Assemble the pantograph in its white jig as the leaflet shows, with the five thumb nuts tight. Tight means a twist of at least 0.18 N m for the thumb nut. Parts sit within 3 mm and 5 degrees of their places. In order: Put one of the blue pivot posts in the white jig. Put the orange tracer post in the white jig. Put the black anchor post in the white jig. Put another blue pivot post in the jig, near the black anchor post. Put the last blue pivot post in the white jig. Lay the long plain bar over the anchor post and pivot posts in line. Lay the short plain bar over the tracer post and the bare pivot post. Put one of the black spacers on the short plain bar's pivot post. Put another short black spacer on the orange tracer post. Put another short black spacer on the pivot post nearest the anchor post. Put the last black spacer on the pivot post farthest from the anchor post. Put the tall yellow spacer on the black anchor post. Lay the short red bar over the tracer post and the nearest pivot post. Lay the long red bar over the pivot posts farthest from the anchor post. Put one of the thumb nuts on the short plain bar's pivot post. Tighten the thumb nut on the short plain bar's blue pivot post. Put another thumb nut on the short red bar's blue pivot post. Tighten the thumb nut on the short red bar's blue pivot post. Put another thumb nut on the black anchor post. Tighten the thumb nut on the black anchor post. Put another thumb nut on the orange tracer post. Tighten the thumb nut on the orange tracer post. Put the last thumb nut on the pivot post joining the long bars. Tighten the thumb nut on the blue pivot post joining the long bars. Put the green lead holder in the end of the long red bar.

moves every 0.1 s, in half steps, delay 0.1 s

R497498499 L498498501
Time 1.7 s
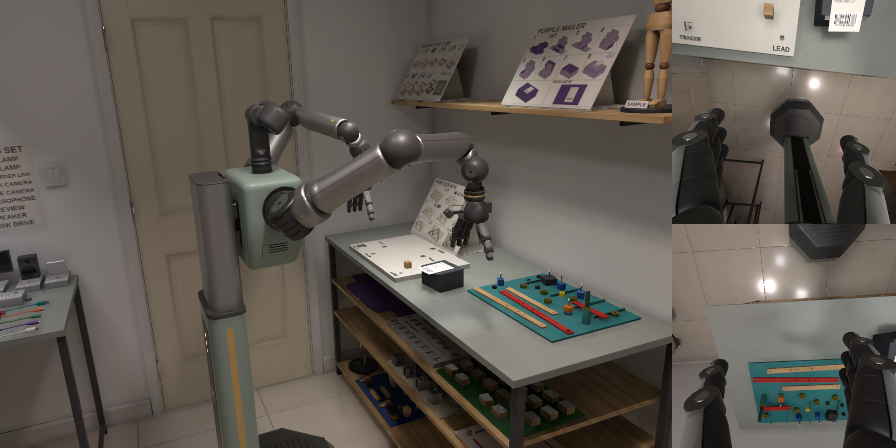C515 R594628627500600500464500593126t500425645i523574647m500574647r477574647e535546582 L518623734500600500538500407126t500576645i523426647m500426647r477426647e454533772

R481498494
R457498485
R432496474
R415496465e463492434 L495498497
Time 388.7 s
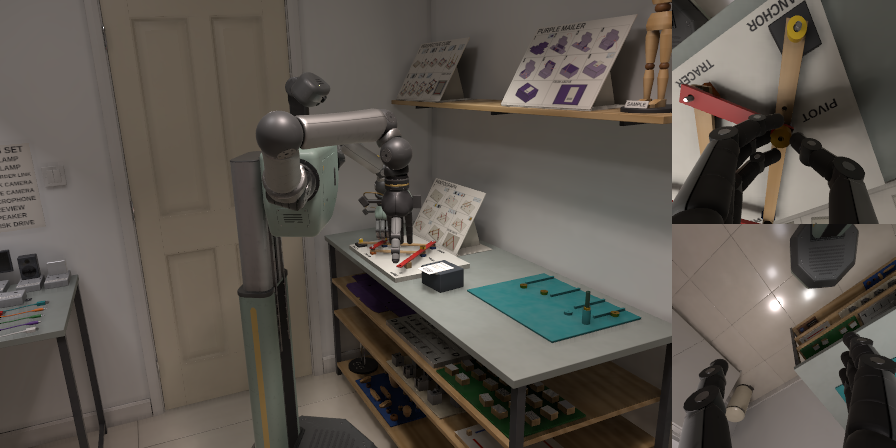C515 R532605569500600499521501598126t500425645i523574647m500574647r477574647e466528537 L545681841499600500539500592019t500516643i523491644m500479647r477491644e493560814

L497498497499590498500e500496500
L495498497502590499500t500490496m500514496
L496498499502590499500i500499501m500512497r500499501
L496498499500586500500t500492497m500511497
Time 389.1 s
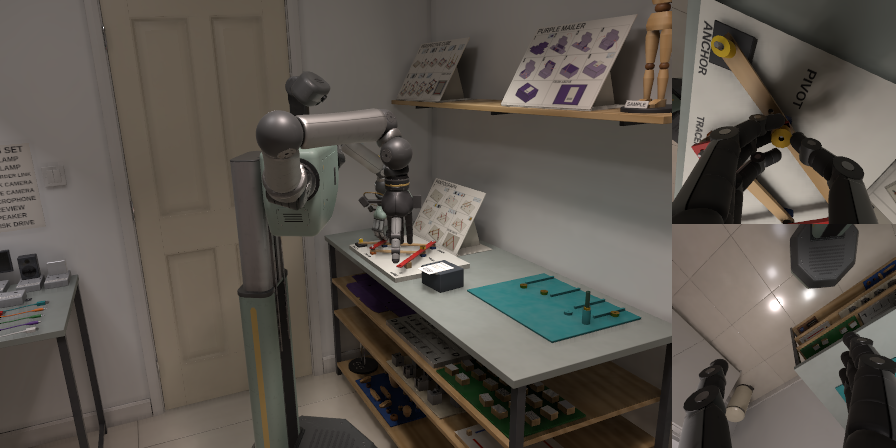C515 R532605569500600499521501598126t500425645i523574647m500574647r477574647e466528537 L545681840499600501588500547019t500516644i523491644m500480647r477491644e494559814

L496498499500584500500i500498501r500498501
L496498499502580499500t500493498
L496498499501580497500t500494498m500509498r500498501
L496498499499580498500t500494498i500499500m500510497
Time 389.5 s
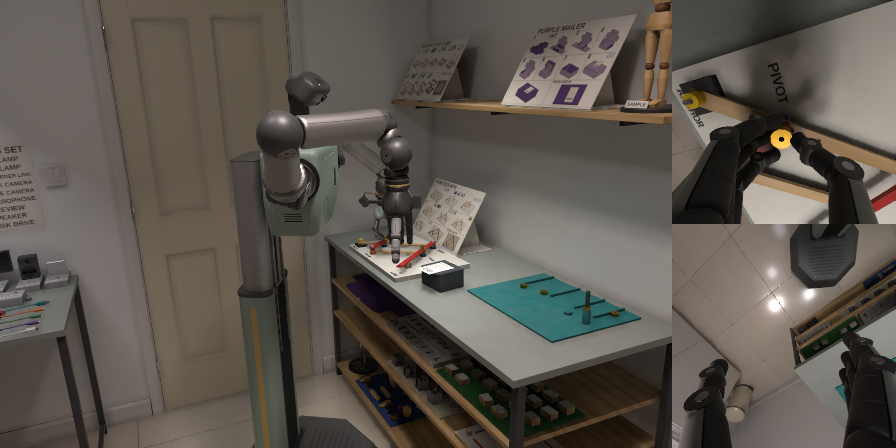C515 R532605569500600499521501598126t500425645i523574647m500574647r477574647e467528537 L545681840499600501599501487020t500517644i523490645m500479647r477490645e496557813

L495498497500580500500t500494498m500509497e502498499
L494498496500582500500t500494498i500498501m500510497r500499500
L494498494500580500500
L492498496500580500500m500508498
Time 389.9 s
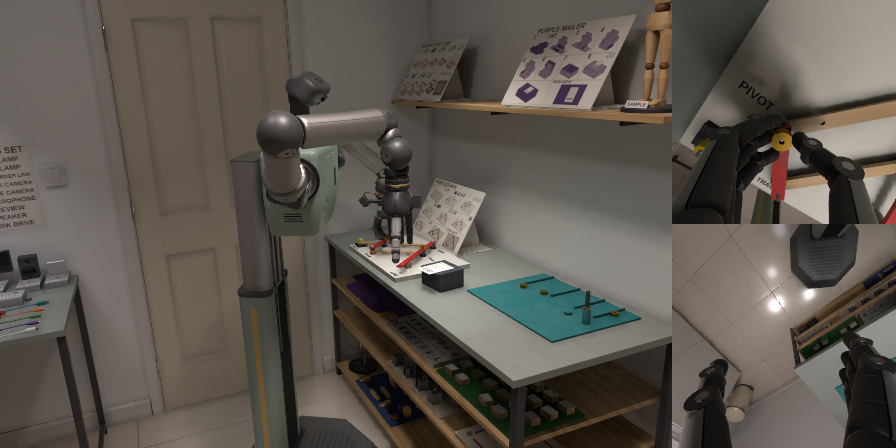C515 R532605569500600499521501598126t500425645i523574647m500574647r477574647e467528537 L545681841500600501579501439020t500518645i523489645m500480647r477489645e496556813

L495498497500574500500
L496498499500546500500
L498498501500518500500
hold
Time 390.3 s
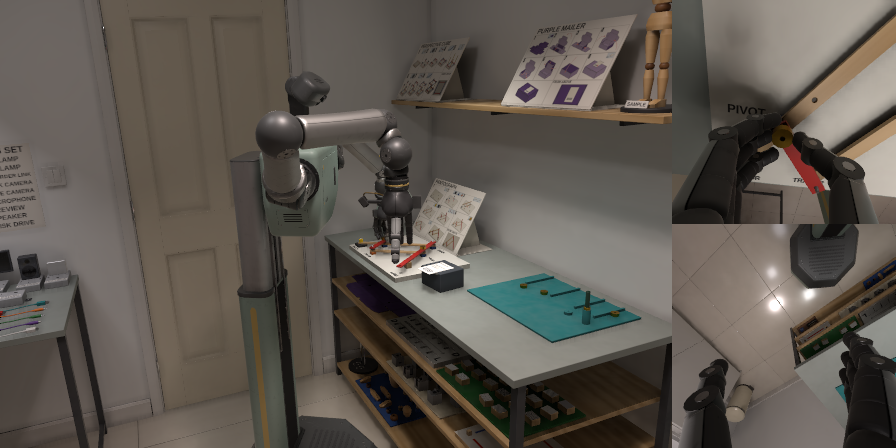C515 R532605569500600499521501598126t500425645i523574647m500574647r477574647e466528537 L545680840499600501541501409021t500518645i523488646m500480647r477488645e498555813

hold
hold
hold
Lt500495498m500507498
Lt500498499m500502499
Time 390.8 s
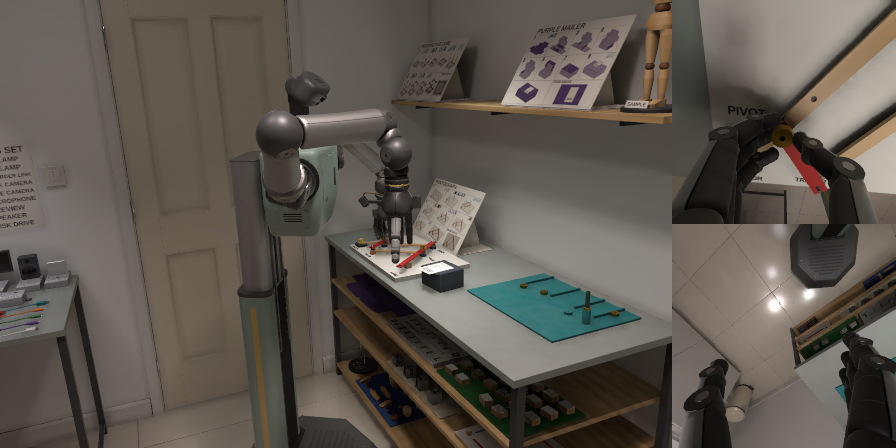C515 R532605569500600499521501598126t500425645i523574647m500574647r477574647e467528537 L545680840499600501539501408021t500518645i523488646m500480648r477488645e498555813

Lt500501500m500499500
Li500499500r500499500
Lt500501500i500498500m500499500r500498500
Lt500501500m500499500
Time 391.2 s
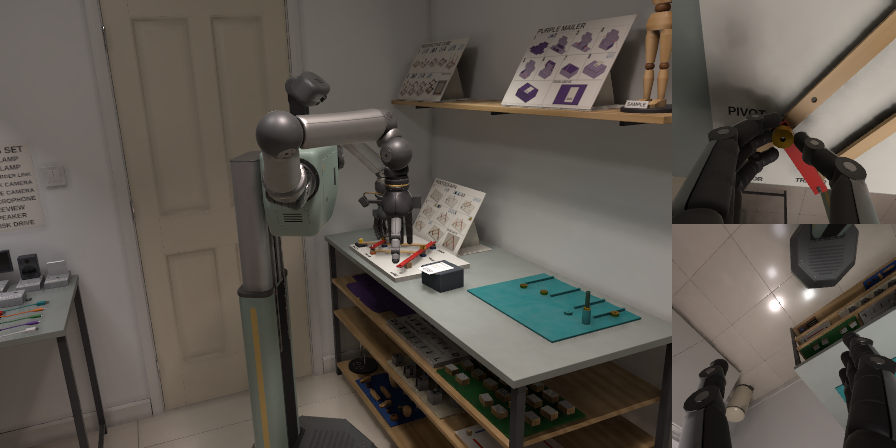C515 R532605569500600499521501598126t500425645i523574647m500574647r477574647e467528537 L545680840499600501539501408024t500520645i523487646m500478648r477487645e498555813

Lt500503500i500496500m500497500r500496500
Lt500507500i500491501m500495500r500492501
Li500491501m500497499r500491501
Lt500504500m500499499
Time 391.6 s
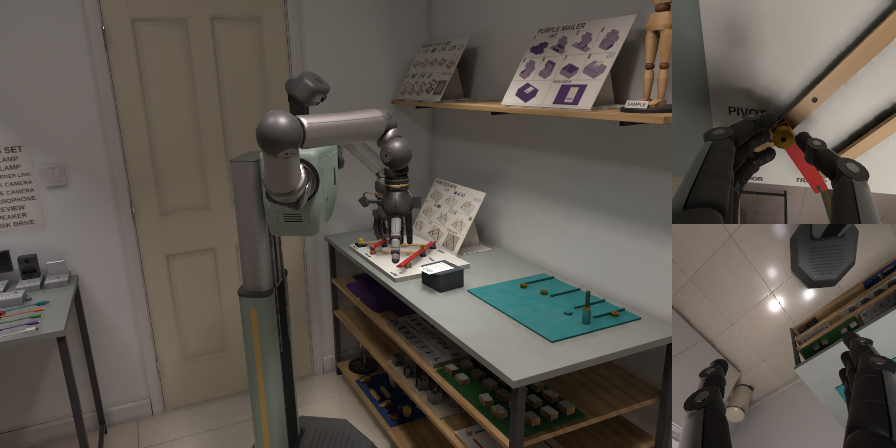C515 R532605569500600499521501598126t500425645i523574647m500574647r477574647e467528537 L545680840499600501539501408033t500525645i523480646m500475647r477481646e498555813

Lt500501499i500496500m500501499
Li500498500r500497500
Lt500499500
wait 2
L497498499500464500500
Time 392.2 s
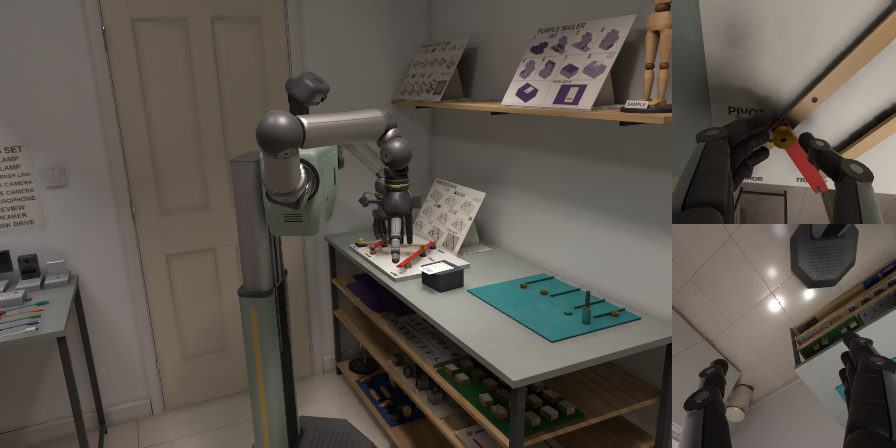C515 R532605569500600499521501598126t500425645i523574647m500574647r477574647e467528537 L545680840499600501539501408033t500526645i523477646m500476647r477476646e498555813

L497498499500428500500
L499498498502414499500
L499498498502412499500e489512504
L497498499500412500500
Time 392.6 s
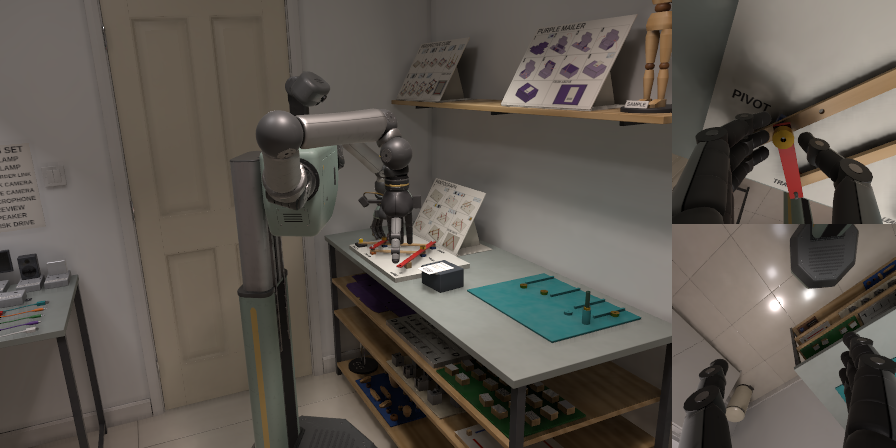C515 R532605569500600499521501598126t500425645i523574647m500574647r477574647e467528537 L545681840499600501579501438033t500526645i523477646m500476647r477476646e496556813

L498498501500414500500t500498500i500501500m500502500r500501501
L498498501500414500500t500495500i500505500m500505500r500504501
L498498501500420500500t500495500r500508500
L497496499500450500500t500495500m500505500r500505500
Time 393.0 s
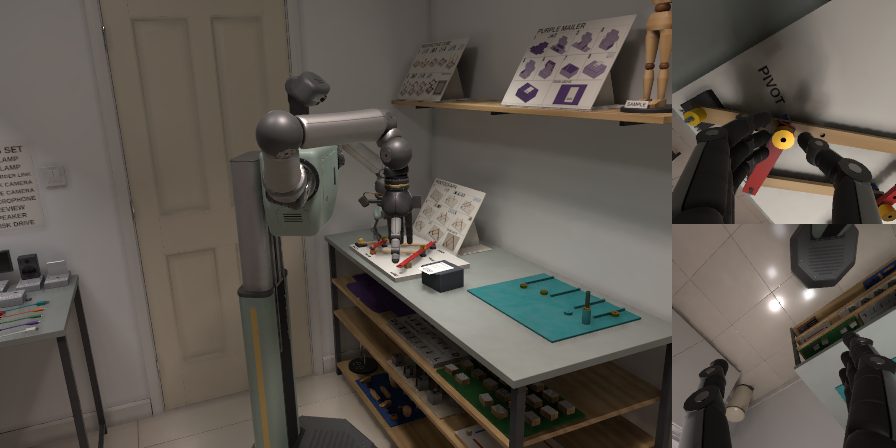C515 R532605569500600499521501598126t500425645i523574647m500574647r477574647e467528537 L545681840500600501600500498028t500523645i523479646m500478647r477477647e495558813

L497496499500480500500t500495500i500505500m500505500r500506500
Lt500499500i500499500m500501500r500501500
Lt500493497i500503499m500504498r500503498
L497498499500506500500t500486494i500505498m500508497r500506497
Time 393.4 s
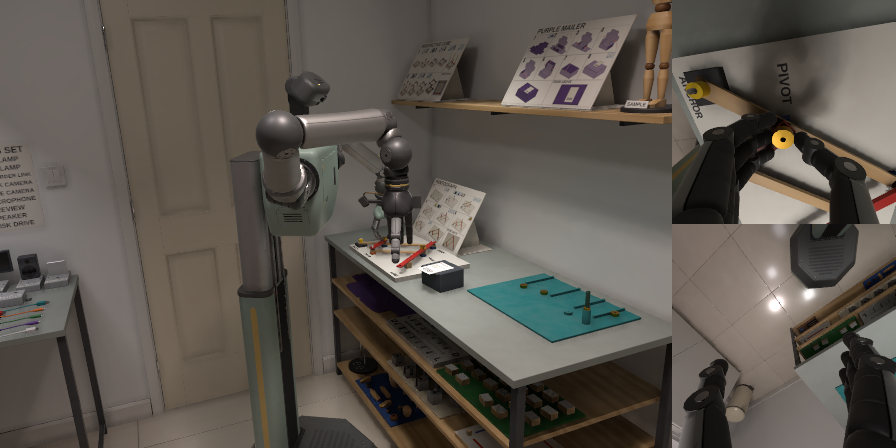C515 R532605569500600499521501598126t500425645i523574647m500574647r477574647e467528537 L545680840499600501599500514023t500520645i523483646m500480647r477483647e495558813

L497498499500530500500t500483492i500508497m500510496r500508497
L497498499500556500500t500484493m500511497
L495496497500566500500t500485494i500505499m500513496r500505499
L495496497500570500500m500514496e502498499
